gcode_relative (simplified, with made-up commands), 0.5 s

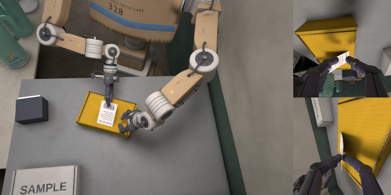R 446 11 136, 80 20 -57, -58 -2 -82, 0, tips 0 -7 146, 0 6 146. L 514 95 147, -1 -49 -87, 100 -1 -1, 16, tips 0 16 146, 0 -16 146. Base. Camera 684 175 960, -36 -1 -93, -27 96 10

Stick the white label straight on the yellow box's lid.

T1 G91 G1 X-8.8 Y-1.8 Z-15.8 A-0.6 B5.9 C-0.1 S0.0
T2 G91 G1 X0.4 Y-4.5 Z-0.9 A-0.2 B0.1 C0.7 S15.2
